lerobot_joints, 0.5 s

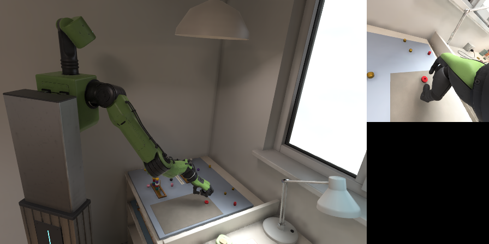R joints -16 43 78 -57 102, 315 -571 823, 12 -4 -99, 7 -100 5, 21, tips 17 22 106, 17 72 108, 6 43 74, -10 40 66. Torso joints 854. Base. Camera -731 -674 1624, 92 22 -33, 25 -97 7
{"j1.pos": -16.4, "j2.pos": 42.6, "j3.pos": 77.8, "j4.pos": -57.4, "j5.pos": 102.3, "grip.pos": 21, "thumb_x.pos": 16.6, "thumb_y.pos": 22.0, "thumb_z.pos": 106.1, "index_x.pos": 16.6, "index_y.pos": 71.6, "index_z.pos": 107.9, "middle_x.pos": 6.0, "middle_y.pos": 43.4, "middle_z.pos": 74.4, "ring_x.pos": -9.6, "ring_y.pos": 40.3, "ring_z.pos": 65.6, "t1.pos": 854.4, "forward.pos": 0.0, "left.pos": 0.0, "turn_left.pos": 0.0}

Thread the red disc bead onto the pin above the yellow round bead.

{"j1.pos": -11.9, "j2.pos": 40.3, "j3.pos": 68.6, "j4.pos": -54.9, "j5.pos": 105.0, "grip.pos": 22, "thumb_x.pos": 16.6, "thumb_y.pos": 21.7, "thumb_z.pos": 106.6, "index_x.pos": 16.7, "index_y.pos": 71.9, "index_z.pos": 108.1, "middle_x.pos": 5.7, "middle_y.pos": 43.5, "middle_z.pos": 73.7, "ring_x.pos": -9.6, "ring_y.pos": 40.3, "ring_z.pos": 65.7, "t1.pos": 854.4, "forward.pos": 0.0, "left.pos": 0.0, "turn_left.pos": 0.0}
